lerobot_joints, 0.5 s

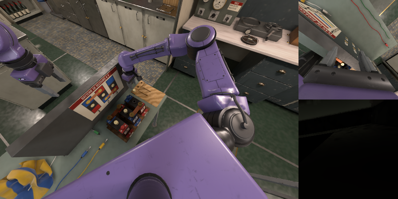R joints 105 27 59 90 -53 -79 47, 532 -119 104, -1 0 -100, 52 -86 0, 38. L joints 116 47 81 97 -30 -120 -27, 502 198 323, 0 0 -100, 88 -48 0, 66. Torso joints 819. Base. Head -27 62. Camera 108 -30 666, 42 -22 -88, -46 -89 0
{"right_j1.pos": 105.0, "right_j2.pos": 27.4, "right_j3.pos": 58.7, "right_j4.pos": 89.5, "right_j5.pos": -52.6, "right_j6.pos": -78.9, "right_j7.pos": 46.5, "right_grip.pos": 41, "left_j1.pos": 116.3, "left_j2.pos": 46.6, "left_j3.pos": 80.7, "left_j4.pos": 97.5, "left_j5.pos": -30.1, "left_j6.pos": -120.2, "left_j7.pos": -26.8, "left_grip.pos": 70, "t1.pos": 819.0, "forward.pos": 0.0, "left.pos": 0.0, "turn_left.pos": 0.0, "pan.pos": -27.5, "tilt.pos": 61.9}

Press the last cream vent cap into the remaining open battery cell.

{"right_j1.pos": 99.3, "right_j2.pos": 26.2, "right_j3.pos": 58.3, "right_j4.pos": 86.2, "right_j5.pos": -58.1, "right_j6.pos": -74.6, "right_j7.pos": 44.8, "right_grip.pos": 41, "left_j1.pos": 116.3, "left_j2.pos": 46.6, "left_j3.pos": 80.7, "left_j4.pos": 97.5, "left_j5.pos": -30.0, "left_j6.pos": -120.2, "left_j7.pos": -26.8, "left_grip.pos": 70, "t1.pos": 819.2, "forward.pos": 0.0, "left.pos": 0.0, "turn_left.pos": 0.0, "pan.pos": -27.5, "tilt.pos": 61.9}
